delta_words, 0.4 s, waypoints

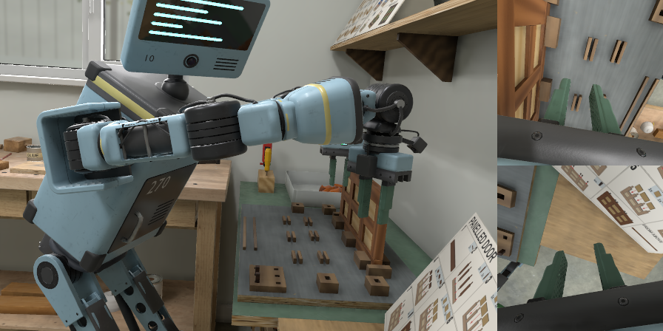R 248 234 827, 0 100 0, 57 0 -82, 35. L 264 260 1230, 1 100 0, -100 1 0, 26. Base. Camera 504, 1 18 98, 100 -6 0

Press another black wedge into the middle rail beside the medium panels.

R up 1 L left 102 down 64 near 82 tipaway 0 B500500500
